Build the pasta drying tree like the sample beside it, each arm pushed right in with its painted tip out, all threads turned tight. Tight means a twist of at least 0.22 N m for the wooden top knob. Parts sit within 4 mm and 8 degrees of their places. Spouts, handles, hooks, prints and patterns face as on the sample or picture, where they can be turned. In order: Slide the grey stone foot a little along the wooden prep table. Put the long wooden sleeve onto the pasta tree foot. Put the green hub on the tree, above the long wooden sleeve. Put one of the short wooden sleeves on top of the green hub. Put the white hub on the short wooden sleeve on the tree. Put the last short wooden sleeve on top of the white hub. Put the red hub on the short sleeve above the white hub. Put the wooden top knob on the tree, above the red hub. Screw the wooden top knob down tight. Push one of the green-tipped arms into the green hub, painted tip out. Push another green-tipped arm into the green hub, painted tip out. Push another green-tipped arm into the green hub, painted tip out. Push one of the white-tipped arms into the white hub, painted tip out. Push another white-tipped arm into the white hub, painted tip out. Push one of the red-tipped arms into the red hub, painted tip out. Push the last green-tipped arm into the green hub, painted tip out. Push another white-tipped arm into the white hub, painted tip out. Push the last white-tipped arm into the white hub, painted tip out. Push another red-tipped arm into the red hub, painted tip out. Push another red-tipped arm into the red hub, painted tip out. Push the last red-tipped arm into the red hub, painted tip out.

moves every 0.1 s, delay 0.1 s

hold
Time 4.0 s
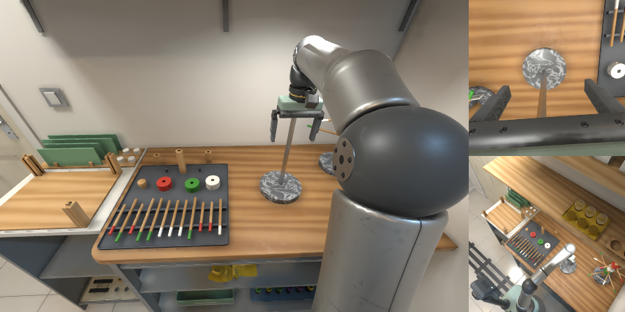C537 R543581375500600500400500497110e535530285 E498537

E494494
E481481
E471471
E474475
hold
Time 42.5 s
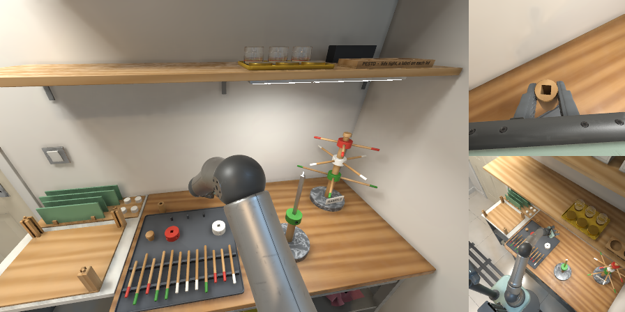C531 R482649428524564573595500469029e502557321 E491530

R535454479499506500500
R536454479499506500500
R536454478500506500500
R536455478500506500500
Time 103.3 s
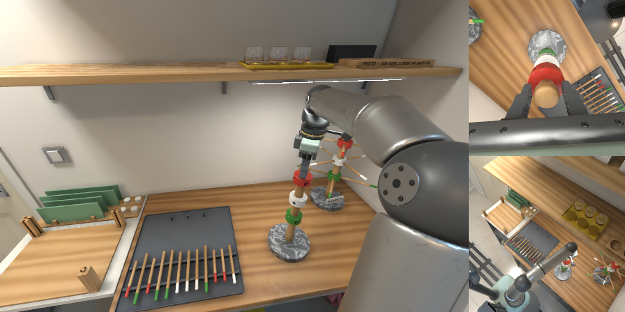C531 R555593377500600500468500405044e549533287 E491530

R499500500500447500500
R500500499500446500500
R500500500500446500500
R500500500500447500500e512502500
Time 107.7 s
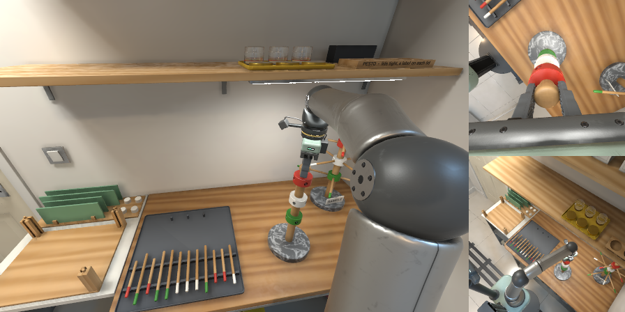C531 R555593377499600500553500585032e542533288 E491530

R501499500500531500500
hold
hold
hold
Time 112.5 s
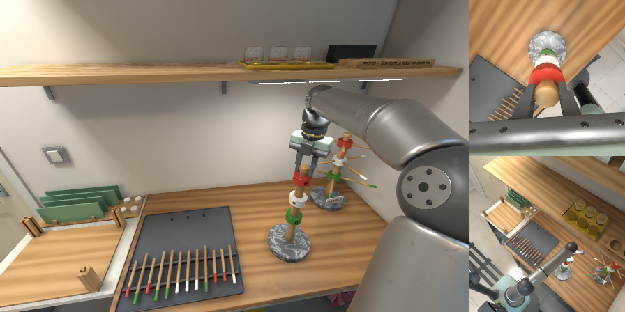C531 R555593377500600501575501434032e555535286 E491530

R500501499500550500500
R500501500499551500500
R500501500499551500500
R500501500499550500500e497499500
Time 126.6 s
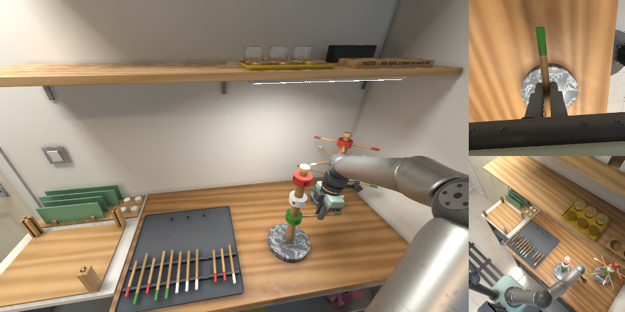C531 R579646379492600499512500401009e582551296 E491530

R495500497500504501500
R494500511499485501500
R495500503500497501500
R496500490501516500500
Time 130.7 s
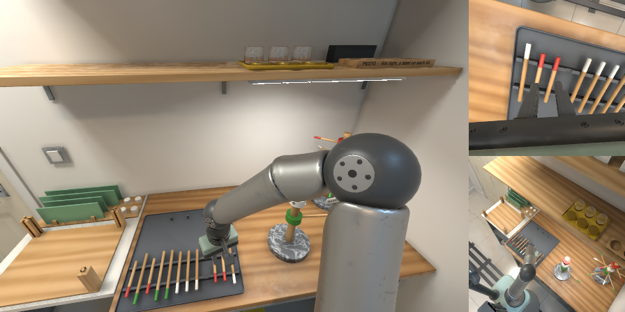C531 R483658344497600506410500457023e539538302 E491530

R440516499501516501500e457517527
R440516499501513501500e456520524
R441516499501509501500e456522521
R452513498501505501500e464519515
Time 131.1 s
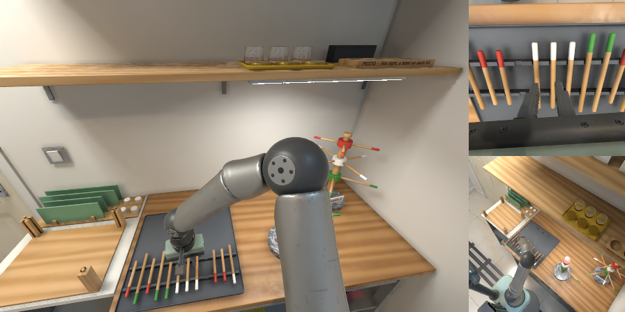C531 R457666344499600508402501480023e520546315 E491530

R467510498500503501500
R483505499
R494502500
hold
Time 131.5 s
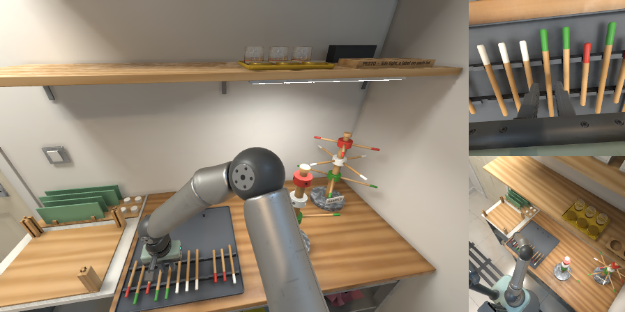C531 R441671343499600508401500485023e508553320 E491530

hold
R500510501
R500520502
R500523502
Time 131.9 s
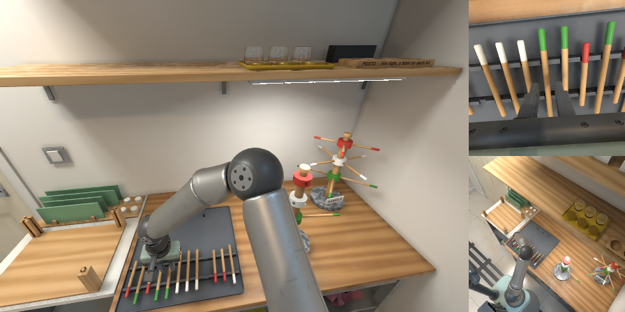C530 R441672344498600508401500485023e507554321 E491530

R500519502
R500511500
R500504500
hold
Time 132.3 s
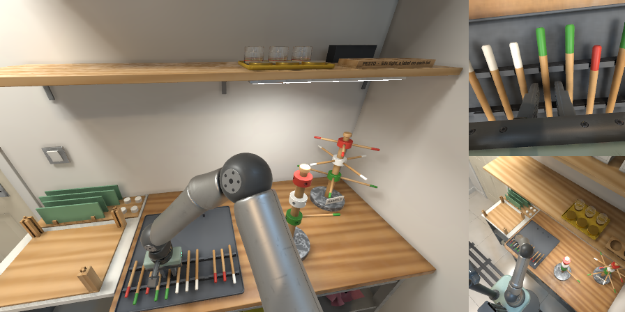C531 R441680344498600508401500485023e504558324 E491530

R500500500500499500477
hold
hold
hold
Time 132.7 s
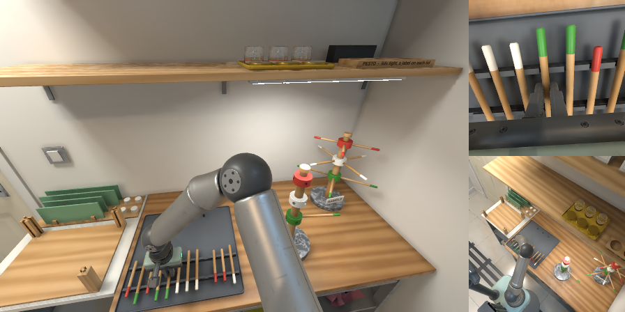C531 R441680344498600508401500484009e504558324 E491530

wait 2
R500484501500501500500
R503468502500502500500
R515459508500507501500e527479486
R527458516499513503500
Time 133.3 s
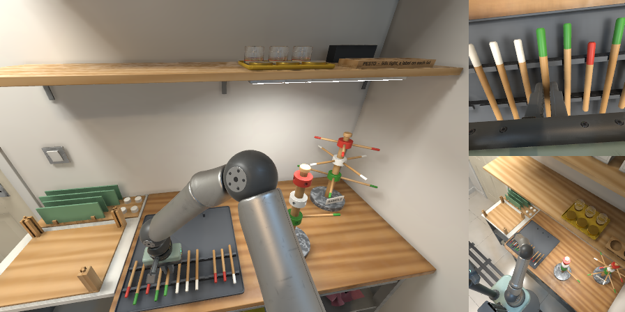C531 R441673345498600509401500486009e507554321 E491530

R537465522498521504500
R541474525497528505500
R540481526496532506500
R538483524495534507500
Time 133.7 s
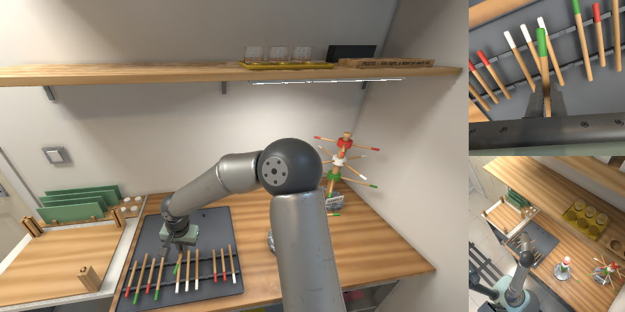C531 R459657355494600507403492523009e525543312 E491530

R536484524494535506500e524493491
R536484524494535506500e521495493
R535484524494534506500e518495492
R534483524493534505500e515497494
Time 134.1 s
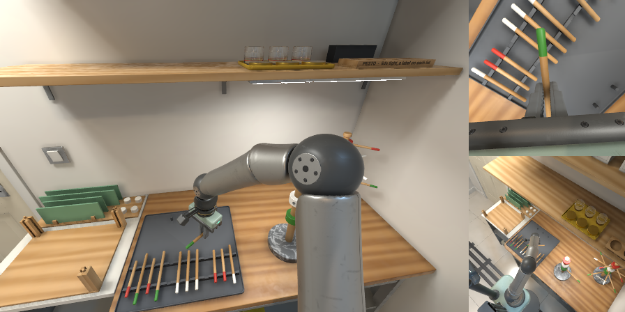C531 R473650364487599503425488566009e532541308 E491530

R535483525492534504500e513499496
R535482525492534505500e512499497
R534481525492534505500e511500499
R534481525491533504500e510502502
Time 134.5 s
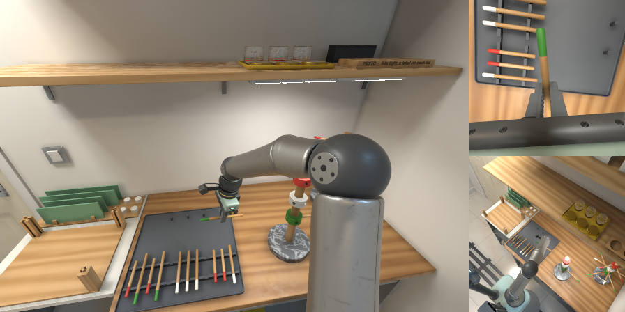C531 R491641377479598500477495597009e540540306 E491530

R534482524490533503500e510504505
R535482524489534503500
R535484524489533504500
R535485525489533503500
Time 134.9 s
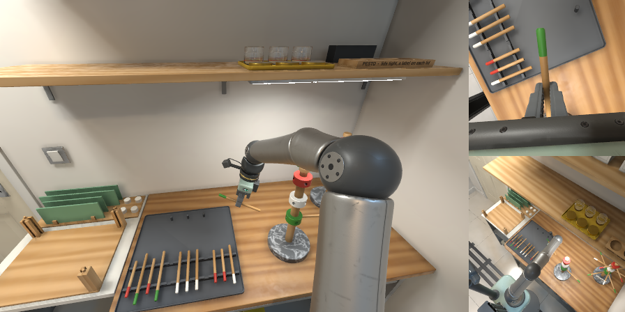C531 R504634386474597497522509597009e543542308 E491530

R536486524488533503500
R536488524487532503500
R539492524487532502500
R539498523486532502500
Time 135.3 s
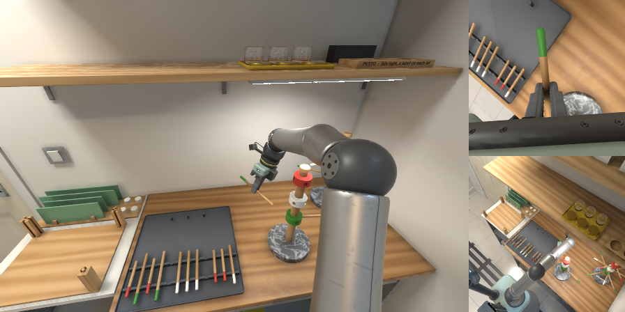C531 R520628397467594494565528570009e547546314 E491530

R541506521486532502500
R544515520486530501500e519525522
R544527516488525501500
R541538511490519501500
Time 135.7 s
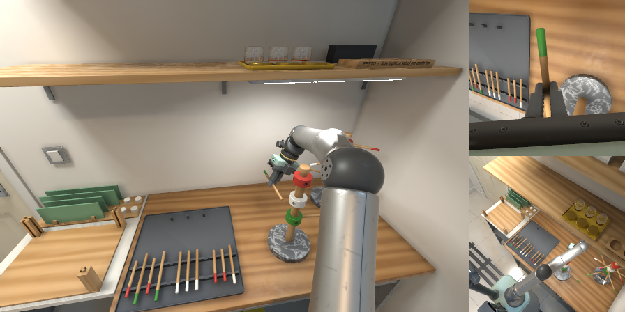C531 R539630407461592491588540524009e554556324 E491530

R529535504494511500500
R518527499498505499500
R508514498
hold
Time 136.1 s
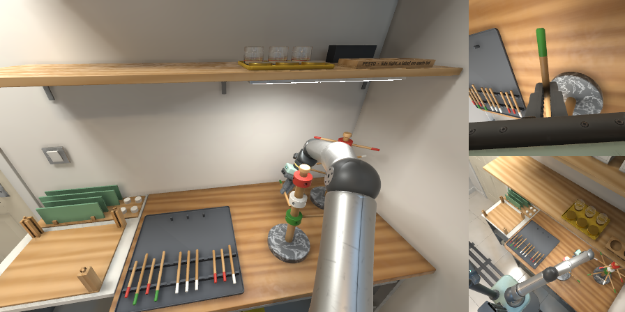C531 R553645409458590490591542502009e560565330 E491530

hold
hold
hold
hold
R500500497
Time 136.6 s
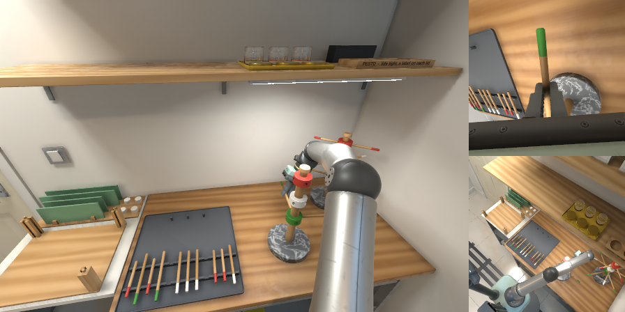C531 R553646409459591490591542502009e560565330 E491530

R500501493
R500500492
R499500493500499501500
R495498493503494501500
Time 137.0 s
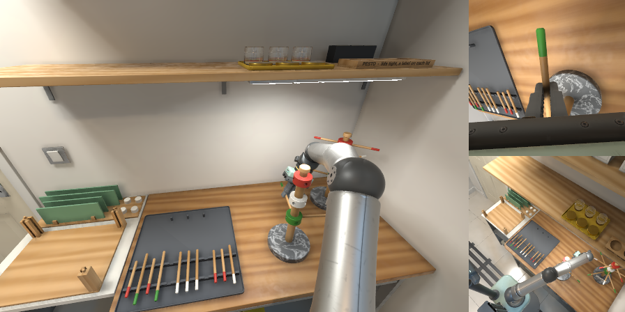C531 R553646406458590491591542503009e560563328 E491530

R494497494504492500500
R506502495497507499500
R516508495490520500500
R502501495498501500500
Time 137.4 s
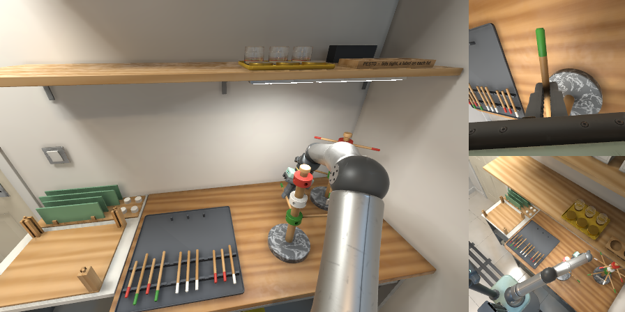C531 R554646405458590492591542499009e560561326 E491530

R485493495508479500500e499494495
R497499495501495500500
R516507496490519500500
R504502496497504500500
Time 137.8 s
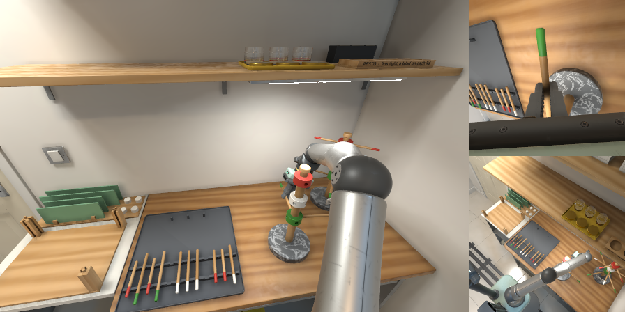C531 R554646404457590491590542495009e561561326 E491530

R486494496508480500500
R497499496501495500500
R515507497490519500500
R504502496497504500500
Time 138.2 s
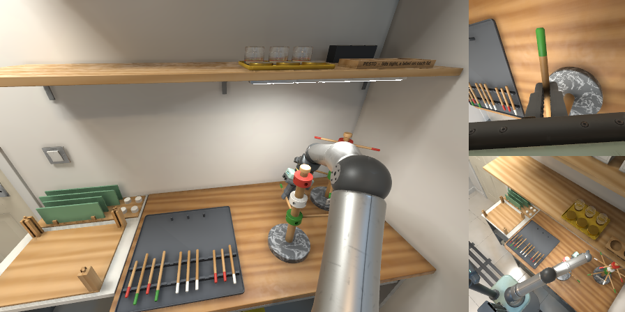C531 R553646403458590491591542501009e560560325 E491530

R486494496509480500500
R497499496501495499500e502499497
R515507497490519500500e507506502
R505502496497504501500
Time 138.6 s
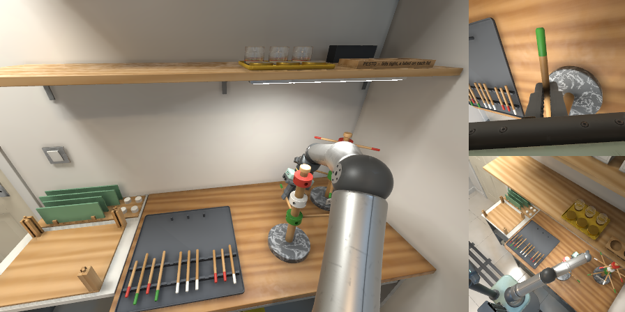C531 R554646402457590491590542495009e561561325 E491530

R488494496508481500500
R497499496501495499500
R513506496491517500500
R504502496497504500500
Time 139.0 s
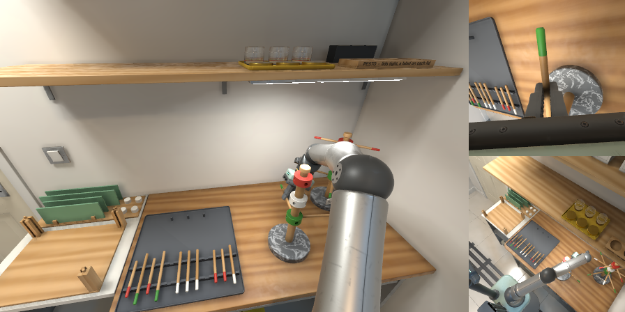C531 R553646402458590491591542501009e560559325 E491530

R489495496507483500500
R497499496501496500500
R512506496492516500500
R503502496497504500500
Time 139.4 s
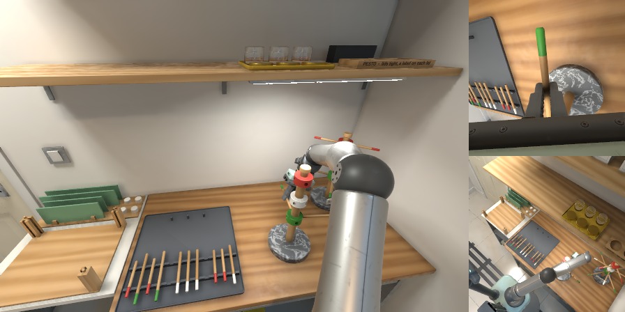C531 R554646401457590491590542496009e560560324 E491530

R489495496506485500500e500495495
R497499496501496500500e503499497
R511505496493514500500
R503502496497503500500
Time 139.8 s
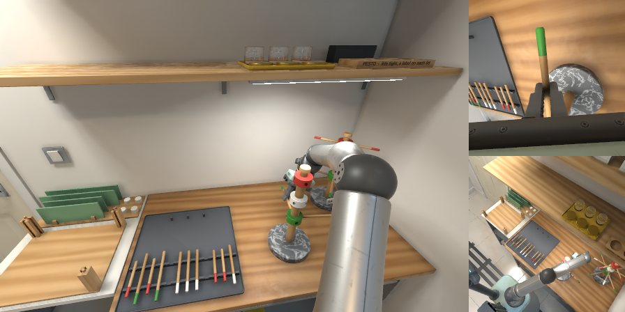C531 R553645401458590491591542502009e561558324 E491530

R490496496506486500500
R498499496501497500500
R510505496492514500500
R504502496496505500500
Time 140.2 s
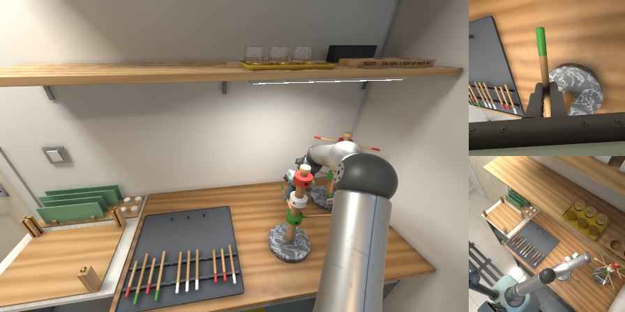C531 R554646400458590491591542497009e560559324 E491530

R492497497504488500500
R494497500503491500500
R502501503498502500500
R503502503497505500500
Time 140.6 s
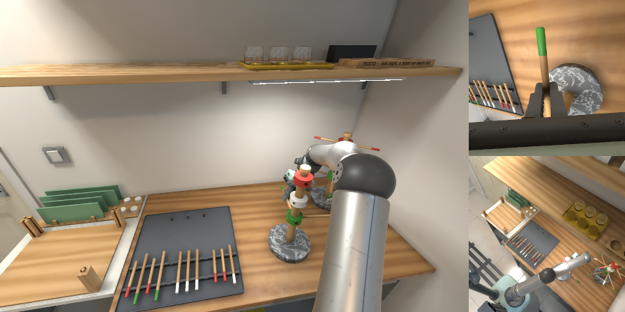C531 R553645401459591490590542507009e560558324 E491530

hold
R500500503
hold
R500499503501501500514
hold
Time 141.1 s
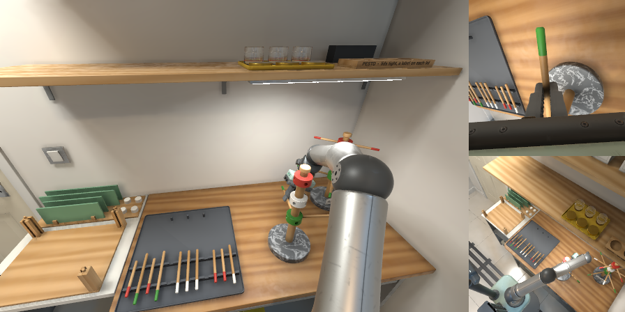C531 R553645401458590490591542503020e560559325 E491530

R500500502500500500500
hold
hold
hold
R504490500
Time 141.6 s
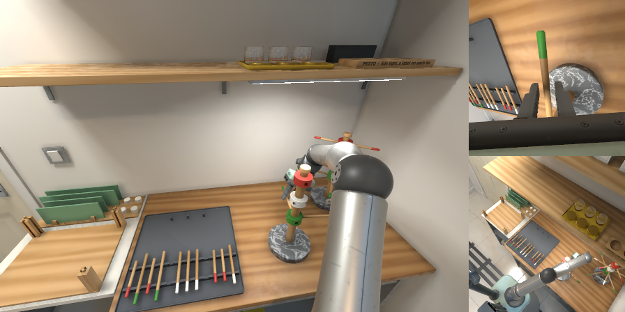C531 R553645402458590490591542503023e560560325 E491530

R507480502
R497474502501498500500
R481471502502496500500
R465468500506489500500e487485489
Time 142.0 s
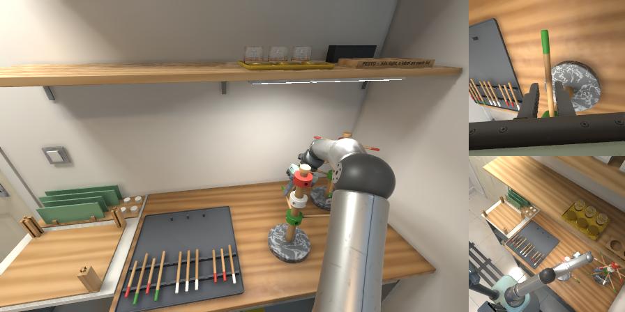C531 R552637402458590490591542505023e557556323 E491530

R456469497509482499500e484482485
R454479491512476498500e482481483
R453492486513471499500e484481482
R458503483514469499500e487484483
